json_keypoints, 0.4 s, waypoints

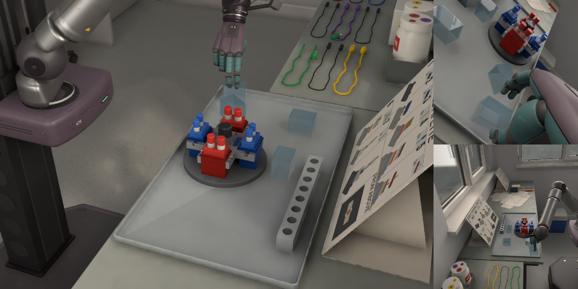R 455 256 74, 0 0 -100, 17 -99 0, 57, tips 15 11 124, 24 83 126, 7 83 126, -10 40 66, -21 39 59. Base. Camera 882 -968 778, -30 76 -58, 93 36 -1
{"arm": {"points": [454.1, 256.2, 194.5, 448.0, 294.3, 74.5, 461.0, 218.3, 74.5], "thumb": [14.8, 10.8, 124.4], "index": [24.1, 82.8, 125.7], "middle": [6.7, 83.0, 125.7], "ring": [-9.9, 40.4, 65.8], "little": [-21.1, 39.4, 59.1]}, "base": [0.0, 0.0, 0.000]}

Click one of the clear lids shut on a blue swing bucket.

{"arm": {"points": [454.2, 256.2, 167.8, 451.0, 277.1, 47.8, 458.1, 235.3, 47.8], "thumb": [14.8, 24.9, 124.4], "index": [24.1, 67.2, 125.7], "middle": [6.7, 69.0, 125.6], "ring": [-9.9, 40.3, 65.6], "little": [-20.9, 39.5, 59.0]}, "base": [0.0, 0.1, 0.000]}
